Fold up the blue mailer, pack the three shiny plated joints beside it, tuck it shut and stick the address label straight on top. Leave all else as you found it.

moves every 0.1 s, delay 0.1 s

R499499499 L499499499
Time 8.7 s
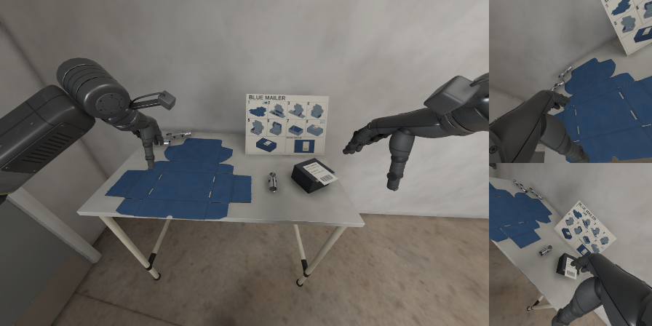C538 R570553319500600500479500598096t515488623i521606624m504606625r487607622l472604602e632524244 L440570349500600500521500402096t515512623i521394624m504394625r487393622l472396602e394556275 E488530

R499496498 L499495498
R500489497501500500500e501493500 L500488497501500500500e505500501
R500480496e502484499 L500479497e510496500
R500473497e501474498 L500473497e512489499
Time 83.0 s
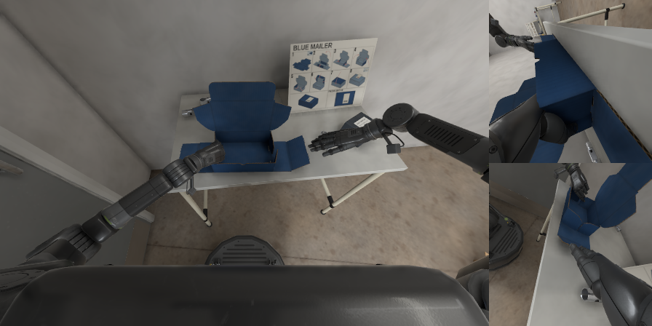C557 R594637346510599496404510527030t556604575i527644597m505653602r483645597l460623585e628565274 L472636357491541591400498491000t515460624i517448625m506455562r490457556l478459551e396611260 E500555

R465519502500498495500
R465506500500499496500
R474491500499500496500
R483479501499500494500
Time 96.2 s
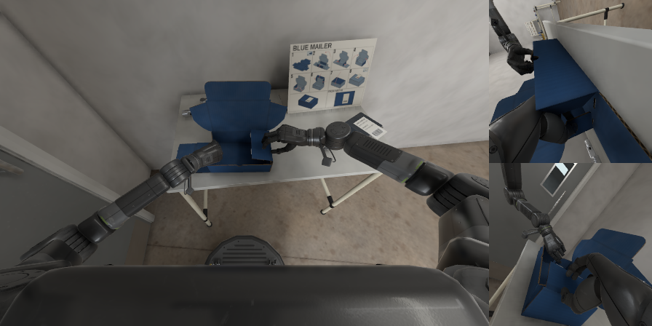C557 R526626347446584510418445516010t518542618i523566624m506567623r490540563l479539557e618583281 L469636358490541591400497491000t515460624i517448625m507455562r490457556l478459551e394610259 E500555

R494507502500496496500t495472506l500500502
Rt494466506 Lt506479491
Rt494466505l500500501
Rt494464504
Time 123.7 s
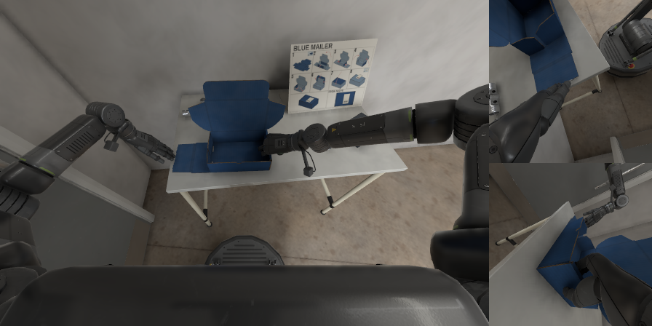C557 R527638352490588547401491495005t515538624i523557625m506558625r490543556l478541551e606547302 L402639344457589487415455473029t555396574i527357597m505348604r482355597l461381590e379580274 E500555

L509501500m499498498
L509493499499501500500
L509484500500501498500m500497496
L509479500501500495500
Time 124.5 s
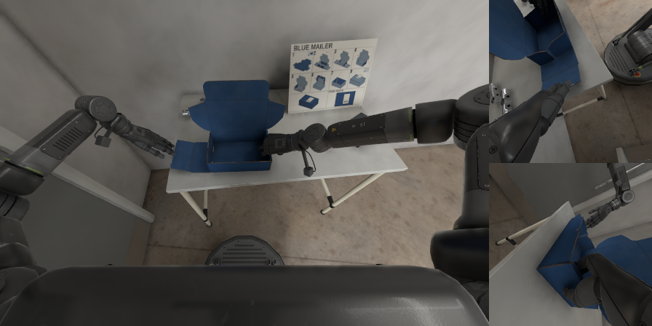C557 R527638352490588547401491495005t515538624i523557624m506557624r490543556l478541551e607547302 L407630343467594491411466471025t555396574i527357597m502356611r482355597l461380589e377578271 E500555

Rt506515495m500496499 L529523500503501488500m505486486
L530507499500502495500i500501501m505487486e504505504
Ri499497499 L528484500498503504500m506488486
R498505498 L526473501497502508500m506489485
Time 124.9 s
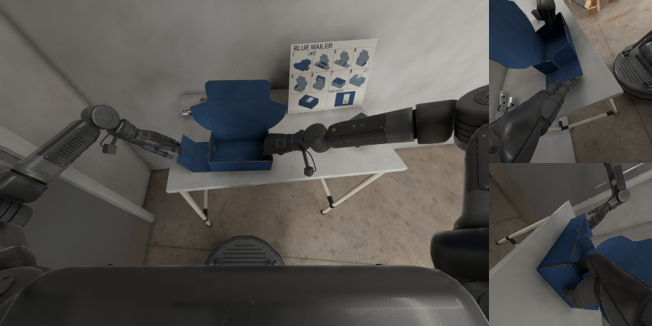C557 R527638352490588547400491496005t515536624i523556624m506556624r490543556l478541551e607547302 L416634343478597493408477469030t555396574i527352590m502352608r482355598l461380589e378579271 E500555

L526473501497502508500m507487483
L526473501497502508500i498505507m508485481
L527474501498502507500i497506508
L530478501498502506500m509482477
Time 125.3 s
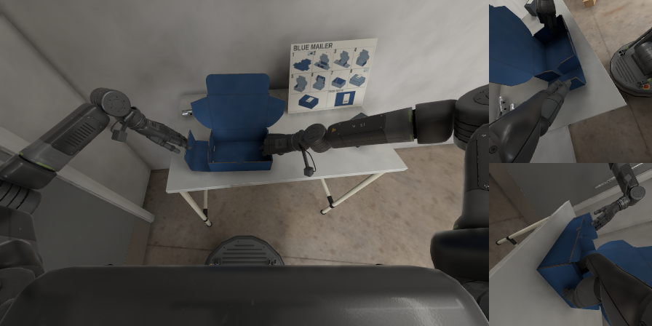C557 R527638352490588547400491496005t515536624i523556624m506556625r490543556l478541551e606547301 L425623344467594490411466470028t555396574i529350588m502356611r482355598l461380588e382578279 E500555

L533481501498502505500i496508510m510480476
L536484501497502505500i495509511m510478474
L538487501497503505500i495511514m511476472
L545494501497503505500i495513516m510480473
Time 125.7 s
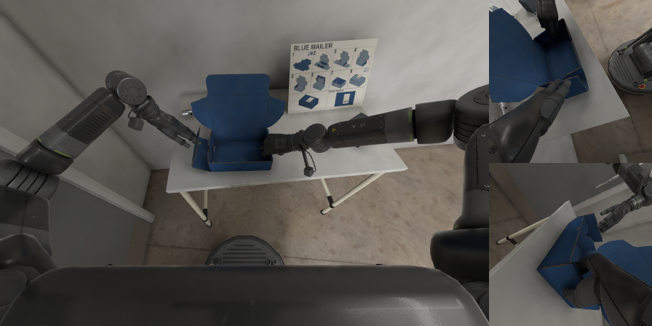C557 R527638352490588547401491496005t515537624i523556624m506557625r490543556l478541551e606547302 L439615344459590487414457472033t555396574i526358598m510339591r482355598l461379588e390577289 E500555

L536498501499501504500i500501501m500497494
L501496499i502496496m494506511
L465493498m493510515
L446494497500500497500i501498497m495508511
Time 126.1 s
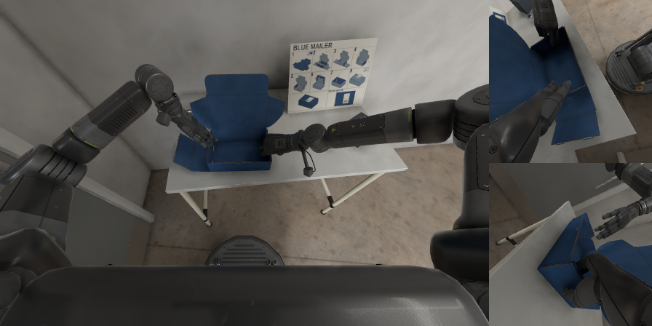C557 R526638352490588547401491495005t516538624i523557625m506558625r490543556l478541551e605547301 L443614344455588487416453473032t555396574i526358599m508340593r482355597l461379588e391577291 E500555

L447500495501499495500m498505506
L454505489503496492500
L465508483505493489500
L477508479507491487500i500499500
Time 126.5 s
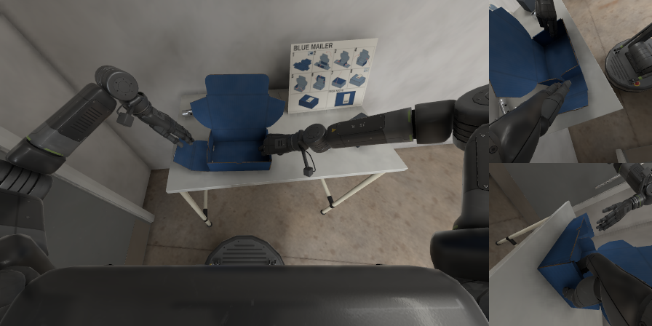C557 R527638352490588547401491495005t516538624i523557625m506558625r490543556l478541551e606547301 L424615342464592488413462469029t555396574i527357597m505347602r482355597l461379588e379575276 E500555

L486508478507490487500e473488453
L492508477506489487500
L496507477506489487500
L498508476506489486500i500500499
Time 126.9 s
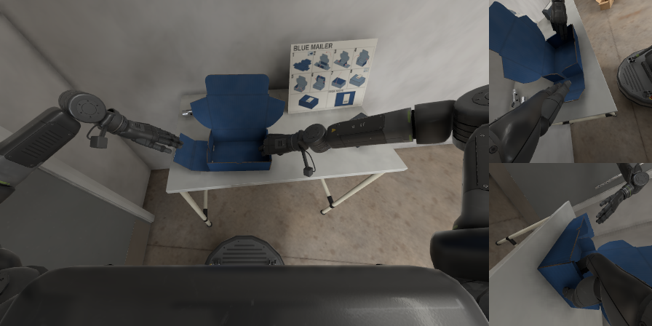C557 R527638352490588547401491495005t516538624i523557625m506558625r490543556l478541551e606547302 L419619333483598493413482454030t555396574i527356597m505347602r482355597l461379588e369570258 E500555

L498507479506490488500
L499503488i500500499
L501500496501498498500i500500501
L502500500500500499500i500500501
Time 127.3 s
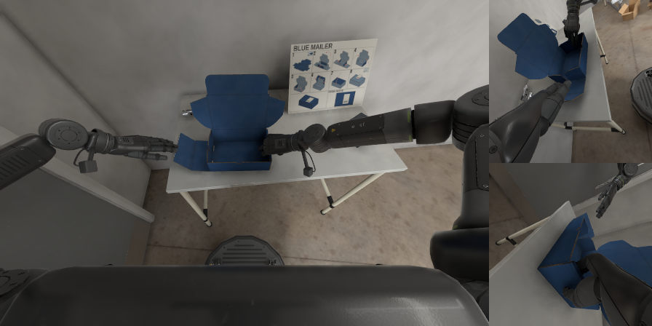C557 R527638352490588547401491495005t516538624i523557625m506558625r490543556l478541551e606547302 L419621327496600498418496444030t555396574i527356596m505347602r482355597l461379588e366562248 E500555

L501500501
Rt504515495m499494498 Li500499499l500501501
Rt505519493i499493498m499492497 L496502504500502500500l500498497
R500505498t505523491i499491497m499491496 L483510517499507501500
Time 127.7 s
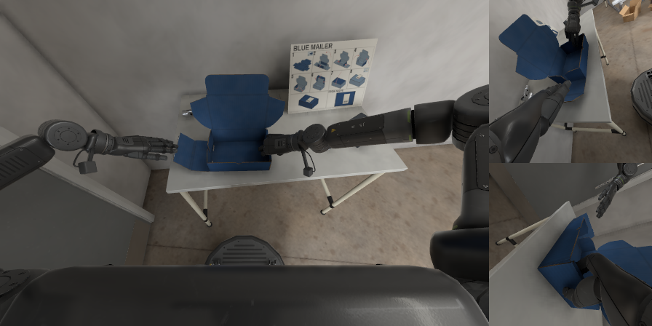C557 R527638352490588547401491495005t515538624i523557625m506558625r490543556l478541551e606547302 L419622327497600498417497444030t555396574i527355596m505347602r482355597l461380589e366563248 E500555

R500507499t506523490 L471518530499513502500
R500508499 L467523536499516502500
R500508499 L471527535499516502500
L482534528499514501500l499498497
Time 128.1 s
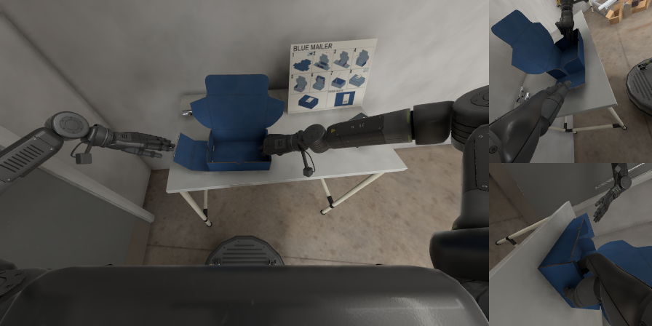C557 R527638352490588547401491495004t515538624i523557625m505557625r490543556l478541551e606548302 L408629338495600498409495459030t555396574i527355595m505347602r482355597l461379588e372575260 E500555

Rm500491496 L498540520500511500500
Rt502522491m500490495 L518541511
L533534505501503500500
L537522501501501500500
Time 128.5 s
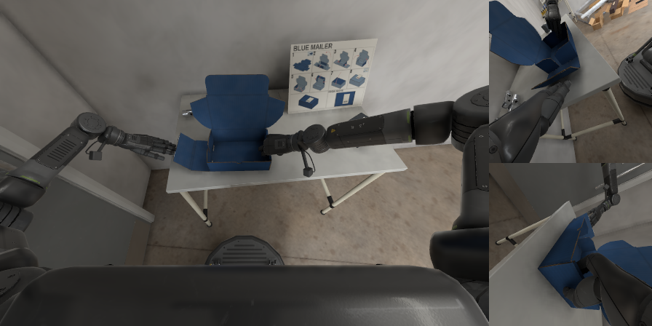C557 R527638352490588547401491495004t514538624i523557625m506557625r490543555l478541551e606548302 L411647345495600498404495472030t555396574i527355595m505347602r482355597l461380589e379585268 E500555

L533510501501500499500
L526502501
L519498501
L512494501i500501500e499497502
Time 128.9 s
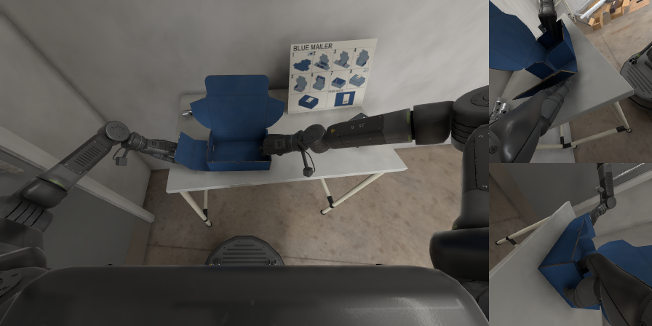C557 R527638352490588547401491495004t514538624i523557625m506557625r490543555l478541551e606548302 L422650346496600499404496472030t555396574i527355596m505347602r482355597l461380589e382588270 E500555

L507490501i500500499
L505484501500500502500i500499499
L507479501499500504500i500499499
L510475501498500507500
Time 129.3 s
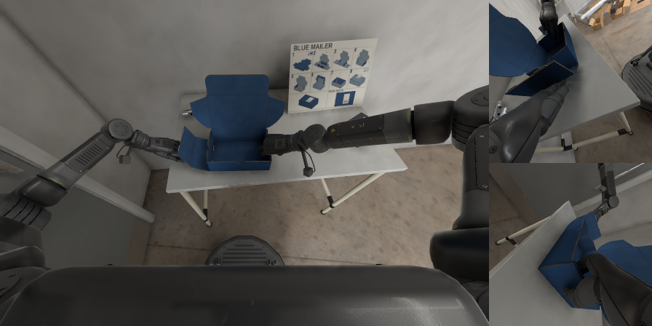C557 R527638352490588547401491496004t514538624i523557625m506557625r490543555l478541551e606548302 L425643346493600498404493472030t555396574i526356597m505347603r482355597l461380589e381586271 E500555

L511476501497500507500
L508485501498500505500i501499499
hold
L501499500m499499499
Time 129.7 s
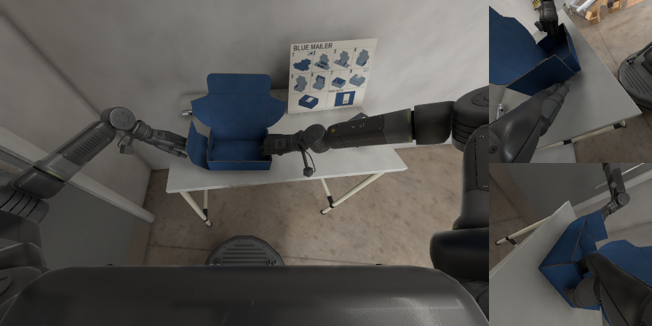C557 R527638352490588547401491495004t514538624i523557625m506557625r490543555l478541551e606548302 L427637346486599496405485472029t555396574i527357598m505347603r482355597l461380589e381583274 E500555

Li500499498
L504496501500501501500m499498498
L513485504498501506500
L524476506497501511500m501500500
